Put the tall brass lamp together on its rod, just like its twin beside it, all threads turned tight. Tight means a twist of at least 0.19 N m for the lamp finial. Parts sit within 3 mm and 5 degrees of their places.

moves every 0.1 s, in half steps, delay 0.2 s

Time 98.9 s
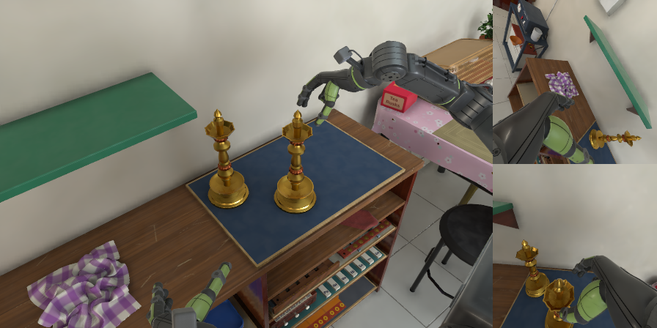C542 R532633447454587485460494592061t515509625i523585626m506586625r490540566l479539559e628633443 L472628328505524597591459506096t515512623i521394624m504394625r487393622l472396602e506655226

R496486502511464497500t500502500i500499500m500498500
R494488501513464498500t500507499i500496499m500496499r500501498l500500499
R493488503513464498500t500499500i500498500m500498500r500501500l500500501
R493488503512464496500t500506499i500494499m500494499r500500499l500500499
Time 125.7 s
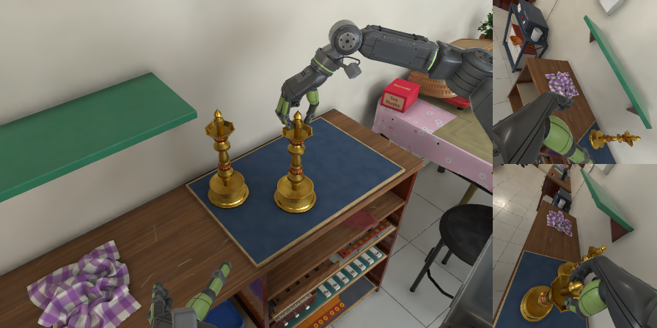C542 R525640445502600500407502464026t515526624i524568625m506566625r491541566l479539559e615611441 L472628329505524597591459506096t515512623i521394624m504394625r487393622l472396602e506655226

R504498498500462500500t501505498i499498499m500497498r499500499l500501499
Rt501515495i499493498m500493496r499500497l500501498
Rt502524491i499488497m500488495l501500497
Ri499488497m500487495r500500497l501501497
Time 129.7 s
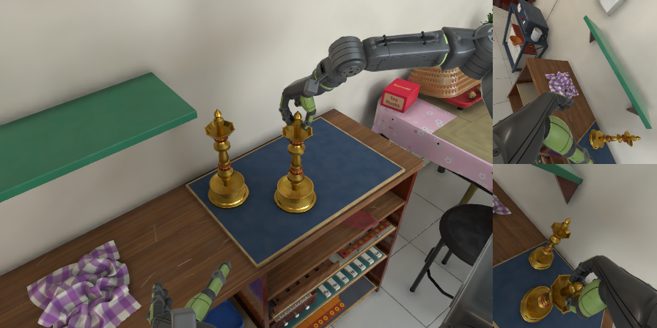C542 R524640444502600501413501550026t514526624i523566625m506568625r490541558l479540553e621598437 L472628328505524597591459506096t515512623i521394624m504394625r487393622l472396602e506655226

R503498502499402502500e484566518
R503500502498398499500t500501500i500498500m500498500r500499506l501500505
R503502502498396499500t500505500i500495500m500496500r500500503
R502500501500398500500
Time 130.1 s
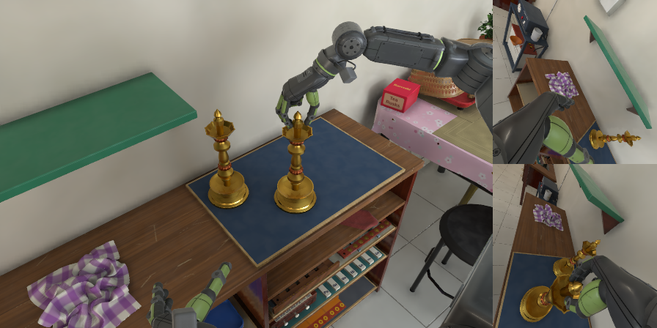C542 R525640445502600500402502480027t515525624i523568625m506568625r490540564l478539557e618610441 L472628328505524597591459506096t515512623i521394624m504394625r487393622l472396602e506655226

R503500499501426503500t501504499i500498499m500499499l500500501
R506500499501466503500t501512496i499493497m500495497r500500498l500500498
Rt502523491i499489496m500491496r500500497
Rt502526490i498488496m500489496l501500497
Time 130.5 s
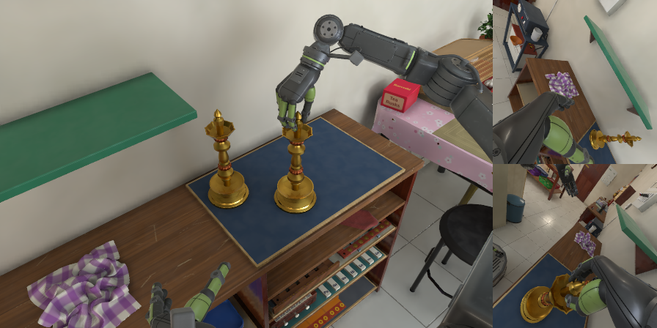C542 R524641445501600500425501433020t516530624i523565625m506565624r490540565l479539559e607613439 L471628328505524597591459506096t515512623i521394624m504394625r487393622l472396602e506656226

Rt502523491r500500497
R503496499t503524491i498487496m500488495r500500497l501500498
R503496499501530498500t502519493i499490497m500491496r500500497l500500498
R503496499501572498500t501515495i499492498m500493497r500500497l500500498
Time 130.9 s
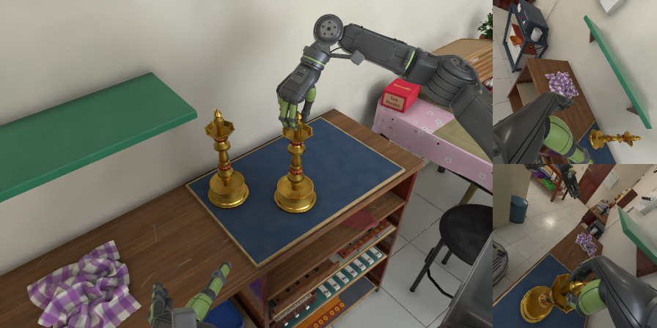C542 R525641445501600500425501433017t515532623i523564625m506564624r490540562l479539556e607613439 L471628328505524597591459506096t515512623i521394624m504394625r487393622l472396602e506656226

R504496498500594500500l500500498
R503496499501598503500t502518494i498491497m500492497r500501497l500501498e562470503
R501496498500598500500t503521492i498489496m499489496l500501498
R501496498500598500500t503524490i498487496m499488495l500501498
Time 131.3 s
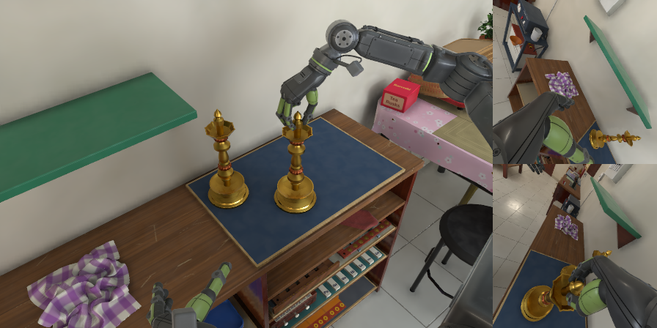C542 R525641444502600500401502488018t515532623i524565625m506565624r491540559l479540554e619610441 L472628328505524597591459506096t515512623i521394624m504394625r487393622l472396602e506656226

R500496500500600500500r499501499
R500496500499602502500t503526490i498485496m500486495l500501499
R500496500499604502500r499501499e454454479
R500498500500604500500
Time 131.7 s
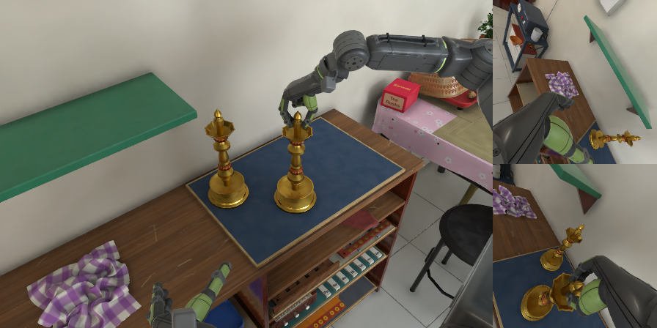C542 R525641444502600500418502557017t515532623i524564625m506564624r490541557l478541552e620602439 L471628328505524597591459506096t515512623i521394624m504394625r487393622l472396602e506655226

R500498500501604498500t503524491i498488496m500489496r500502499
R500500500500604500500t503520493i498491497m500491497e415472462
R502500501500602500500t503524491i498489496m500490495
R502500501500604500500t504527490i498488496m499488495e410484451
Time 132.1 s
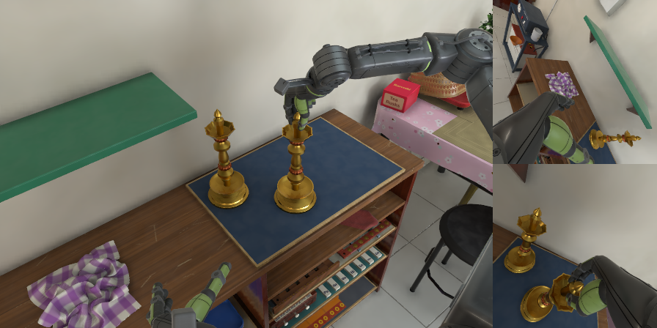C542 R524641445501600500480500598017t515531624i524563625m506563625r490543556l478542551e605594432 L471628328505524597591459506096t515512623i521394624m504394625r487393622l472396602e506655226

R501502503498604499500t504528488i498487495m499487494e410474437
R501500503500604500500e412486436
R502500501500580500500m500488495
R503500502500540500500
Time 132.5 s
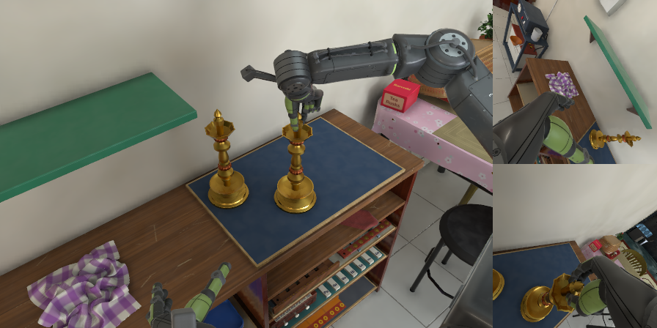C542 R524640445501600501553499585017t514531624i524563625m505563624r490543556l478542551e586591421 L471628328505524597591459506096t515512623i521394624m504394625r487393622l472396602e506655226

hold
hold
hold
R503500502497502501500t502514495i499493498m500493497
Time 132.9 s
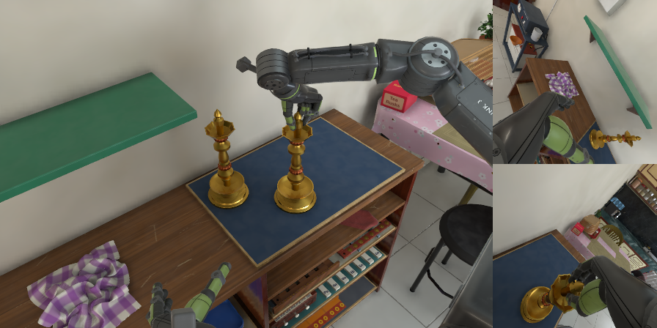C542 R524640445502600501568498574017t514532623i524563625m505563624r490543556l478542551e582592419 L471628328505524597591459506096t515512623i521394624m504394625r487393622l472396602e506655226

R503502502497500501500t500499500i500499500m500499500
R502500501499462502500t500498500i500502500m500502500e528478508
R503500499499420502500t500497500i500504500m500504500e565458521
R504498498500400500500
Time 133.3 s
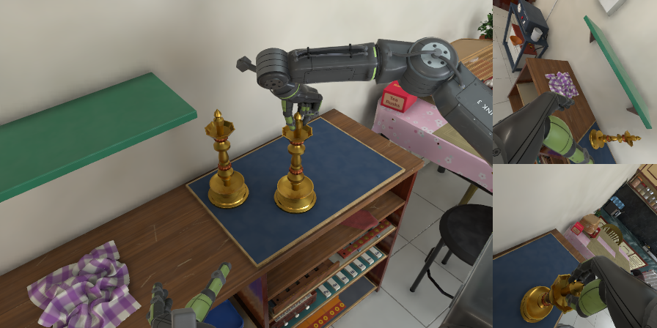C542 R524640445502600500560499580020t514529624i524564625m505565625r490543556l478542551e584590419 L471628328505524597591459506096t515512623i521394624m504394625r487393622l472396602e506655226

R506498499500396500500
R503498499499396502500t500499500m500499500
R503496499499396502500t500498500m501500500r500499502l500498504
R506496499500396500500
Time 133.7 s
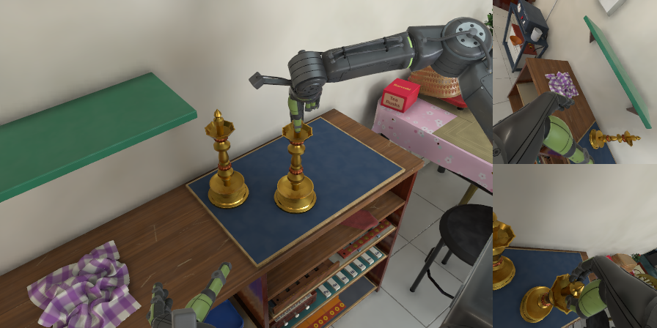C542 R524641445502600500490500599025t514527624i524567625m505567624r490543556l478542551e603587428 L472628328505524597591459505096t515512623i521394624m504394625r487393622l472396602e506655226

R506498499500396500500t501499501i500501501m501501501r500498506l500499503e578536537
R504498500499398502500m500501501r500499503l501500502
R506496501499400502500
R505496503499404502500r500498503l500500502
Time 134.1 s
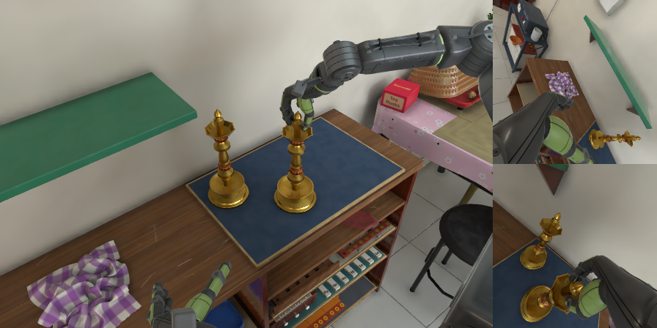C542 R524641444502600501423501564028t515525624i524568626m506568625r490541561l478540555e619595436 L471628328505524597591459506096t515512623i521394624m504394625r487393622l472396602e506655226

R502498504499406502500l500500502
R502498504500404500500r500499503e478572520
R503500502500398500500t500503500i500496500m500497500r500501503l501499503
R503504502498396499500t500505499i499496499m500498499l501499502
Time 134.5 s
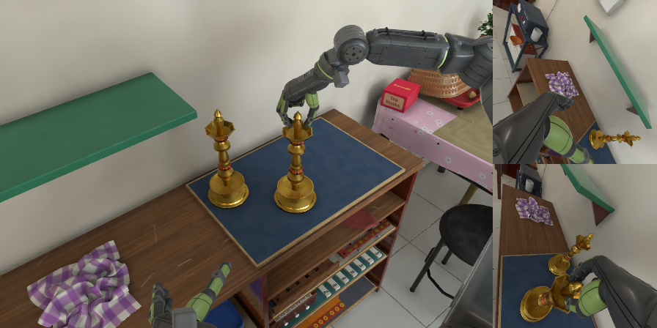C542 R525640445502600501400502499028t515525625i524568626m506568625r490539564l478540558e621607440 L472628328505524597591459506096t515512623i521394624m504394625r487393622l472396602e506655226

R503500502500398500500t501516496i499491497m500493497r500501499l501500499
R504500498502426501500t502525491i498486495m500489495r500500497
R504498498501466503500t503527489i498483495m500487495l501500497
Ri498485495r500500497l501500497
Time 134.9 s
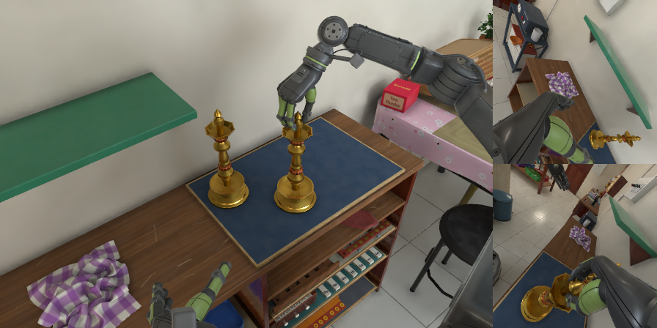C542 R524641445502600500423501436018t515531623i524565625m506564624r490540564l479539558e607614439 L471628329505524597591459506096t515512623i521394624m504394625r487393622l472396602e506655226

Rt503522492i498488496m499490497r500500497
Rt503520493m499491497r500500497l500500498
R504498498501502498500t504523492i497487496m500489496r500500497l500500498
R504498500501530498500t505526489i497486495m500488495l500500498
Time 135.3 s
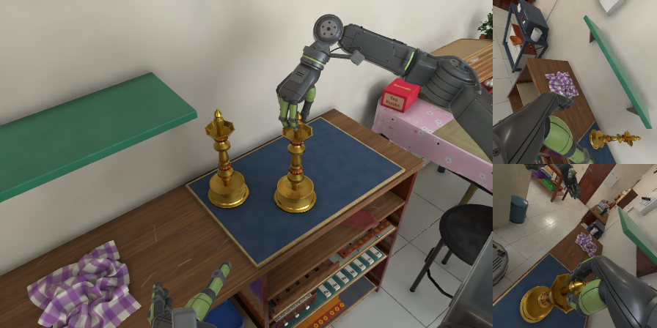C542 R525641445501600500426500433017t514532623i524564625m505564624r490540560l479539555e606614439 L472628328505524597591459506096t515512623i521394624m504394625r487393622l472396602e506656226

R503496499501572498500i497485495r500501498l500501498
R506496499500596500500t505527489
R504496498501600503500r499501498l500501499e563470504
R501496498502598501500r499501499l500501499
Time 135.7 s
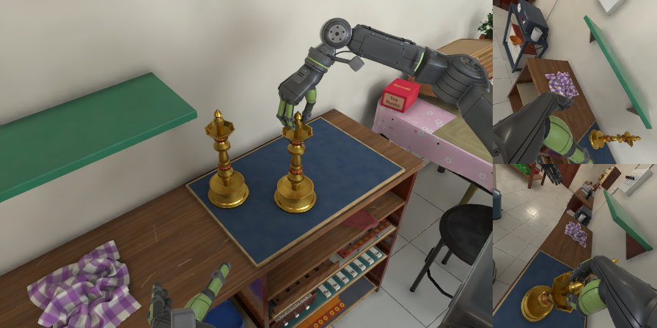C542 R525641445502600500405502470017t514532623i524564625m506564624r491541558l479540552e616613441 L472628328505524597591459506096t515512623i521394624m504394625r487393622l472396602e506656226

R501496498500598500500
R501498498500598500500t505526489r500502499l500501499
R499498497500602500500
R498498499500604500500
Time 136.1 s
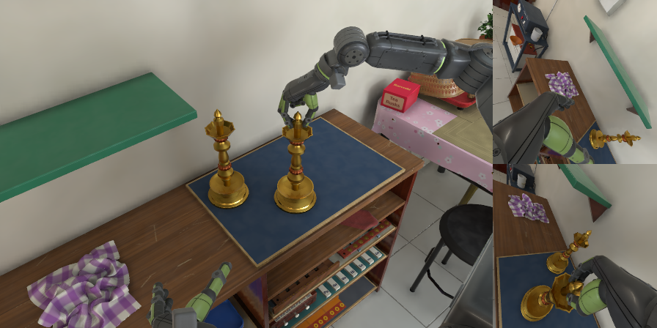C542 R525641444502600500409502541017t514532623i523564625m506564624r490542557l478541551e621605440 L472628328505524597591459506096t515512623i521394624m504394625r487393622l472396602e506655226

R500498500500604500500e439456474
R500498500500604500500
R499500502500604500500
R499500502500604500500e410482459
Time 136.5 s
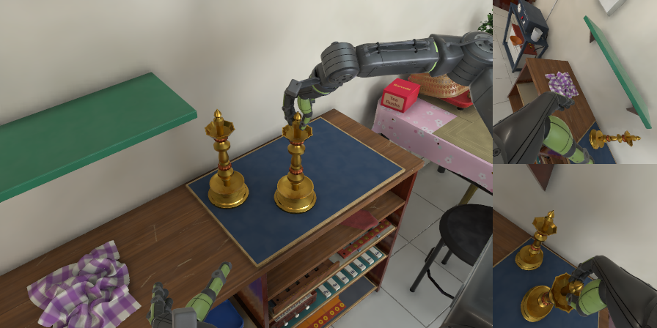C542 R524641444501600500462501592017t514532623i523564625m506563624r490543556l478542551e609597435 L472628328505524597591459506096t515512623i521394624m504394625r487393622l472396602e506655226

R499500502498604499500e409474446
R501502503499604497500e411462431
R501500503501604498500e411474426
R501500503500580500500
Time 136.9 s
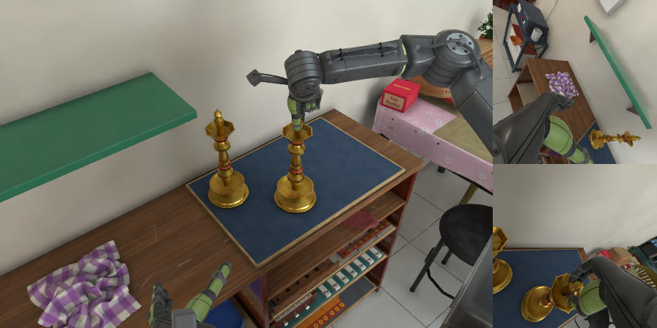C542 R524641445501600500536499593017t514531623i523563625m506563624r490543556l478542551e591591424 L471628328505524597591459506096t515512623i521394624m504394625r487393622l472396602e506655226

R503500502499540502500
R503500502497512501500
Rt507527489i498486495
hold
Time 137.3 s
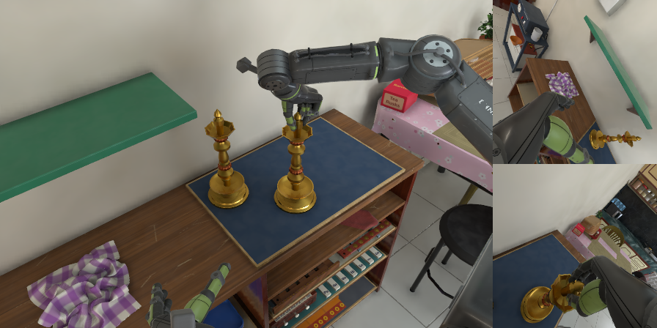C542 R524640445501600501567498574017t513531623i523563625m506563624r490543556l478542551e582591418 L471628328505524597591459506096t515512623i521394624m504394625r487393622l472396602e506655226

hold
R503502502499504502500t503514496i499493498m500494498
R503502502499500502500t499500500i500499500m500500501
R501500503497462501500t500498500i500502500m500502500
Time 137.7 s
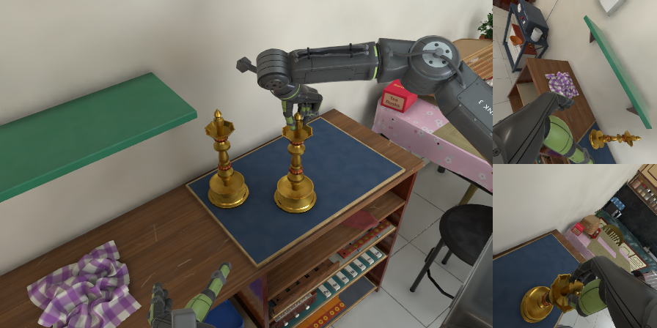C542 R524640445501600501568498573017t514531624i523563625m506563624r490543556l478542551e582591418 L471628328505524597591459506096t515512623i521394624m504394625r487393622l472396602e506655226

R502500501498420499500t500497500i500504500m500504500e562474529
R503500499498400499500
R507498497500396500500i500502500
R505496496499396502500m500499500e592500545
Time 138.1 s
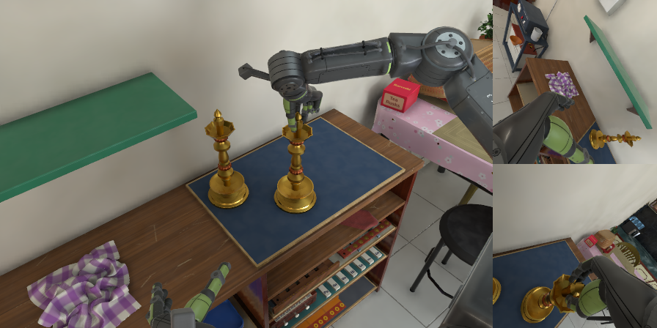C542 R524641445502600501528499596025t514527624i524567625m506567625r490543556l478542551e593588423 L471628328505524597591459506096t515512623i521394624m504394625r487393622l472396602e506655226

R504496498499396502500
R503496499499396502500t500499500m500499500r500500501l500500501e586524539
R504498500500398500500m500501500r500499502l500498504
R504496500500398500500t501498500i500501500r500498506l500499503
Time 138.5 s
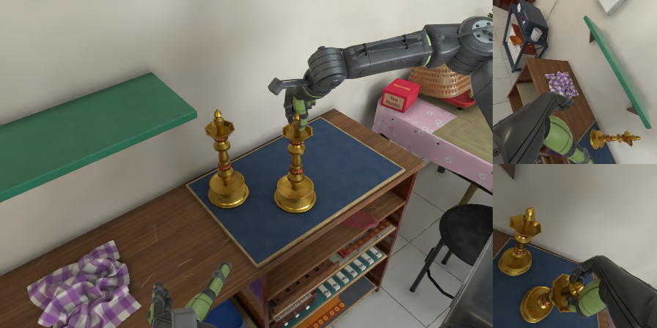C542 R524641444502600500453500588025t514527624i523567625m506566625r490543556l478542551e612590432 L472628328505524597591459506096t515512623i521394624m504394625r487393622l472396602e506655226

R506498501497400501500r500499504l501497504
R505498503497404501500m501501500l501498503e531546522
R503498502499406502500r500500502l501499503e509552520
R503498502499404502500e485572521
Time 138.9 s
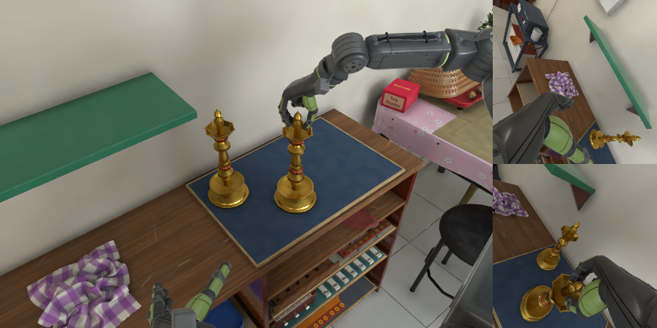C542 R525641444502600500406502534028t515525624i523568625m506568625r490541561l479539556e622600438 L472628328505524597591459506096t515512623i521394624m504394625r487393622l472396602e506655226

R505500503500402500500i500499500r500499504l500501503
R503502502500400500500t500504500i500496500m500496500
R502500501500398500500
R503500499500422500500i500501500m500496500r500500501
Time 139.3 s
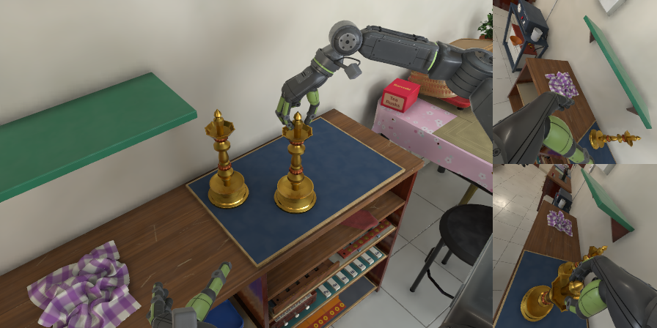C542 R525641445502600500407502464027t515526624i524567625m507567625r490540565l478539559e616611441 L472628329505524597591459506096t515512623i521394624m504394625r487393622l472396602e506655226

R504500498500462500500t500499500i500499500m499500500
Rt501508498i499495498m500497498r500500499l501500499
Rt502517495i499490497m500492497r500500497l501500497
Rt501511497i499494498m500494498
